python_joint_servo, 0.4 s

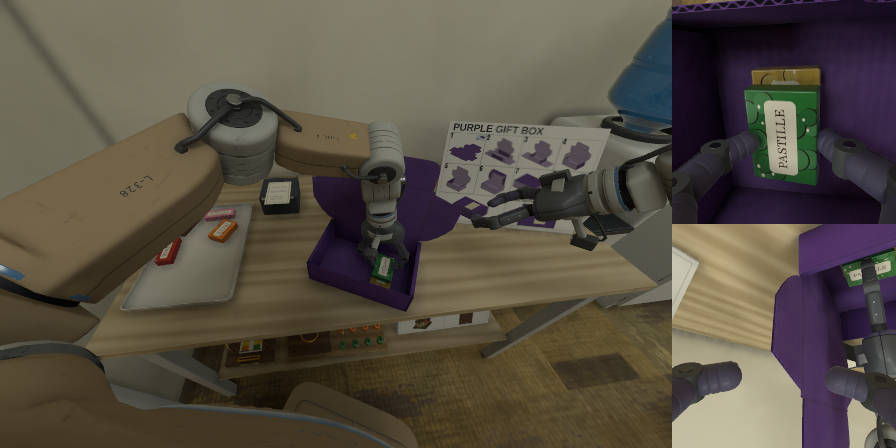R joints 116 43 -106 103 -40 12 11, 505 -132 225, 37 61 -71, -86 52 0, 50, tips 0 -34 132, 0 33 132. L joints 103 -5 -114 65 -61 23 73, 450 21 50, -2 -18 -98, 3 98 -18, 37, tips 0 29 145, 0 -25 146. Torso joints 426. Base. Head 19 45. Camera 106 25 518, 66 24 -71, 33 -94 0
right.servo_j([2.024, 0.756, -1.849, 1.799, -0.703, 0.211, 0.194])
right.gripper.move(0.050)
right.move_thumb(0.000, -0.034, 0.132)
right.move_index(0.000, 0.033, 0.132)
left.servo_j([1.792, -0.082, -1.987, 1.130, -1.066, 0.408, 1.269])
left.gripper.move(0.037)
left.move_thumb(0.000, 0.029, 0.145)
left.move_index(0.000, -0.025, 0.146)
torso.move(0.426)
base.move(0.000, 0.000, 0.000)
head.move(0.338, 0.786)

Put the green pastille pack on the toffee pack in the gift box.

right.servo_j([2.022, 0.756, -1.850, 1.794, -0.701, 0.214, 0.190])
left.servo_j([1.768, -0.081, -1.994, 1.128, -1.050, 0.384, 1.266])
left.gripper.move(0.043)
left.move_thumb(0.000, 0.033, 0.146)
left.move_index(0.000, -0.029, 0.147)
head.move(0.336, 0.786)
